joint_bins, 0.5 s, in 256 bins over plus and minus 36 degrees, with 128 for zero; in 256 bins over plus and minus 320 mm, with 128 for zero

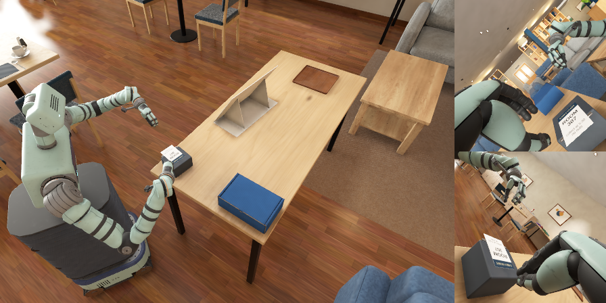R joints 35 32 8 117 109 -98 3, 494 -162 164, 20 42 -88, 38 80 47, 0, tips 12 33 104, 18 40 105, 4 41 105. L joints 38 52 -8 115 115 -67 -10, 499 142 190, 21 -51 -84, -31 78 -55, 30, tips 13 -18 104, 18 -61 105, 3 -60 105. Torso joints 176. Base. Camera 415 -977 1195, 27 60 -76, 91 -42 -1

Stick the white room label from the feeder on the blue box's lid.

128 128 128 128 128 128 128 0 128 128 128 128 128 128 128 128 128 171 109 100 78 190 78 86 93 128 128 128 128 128 128 128 128 128 128 128 128 128
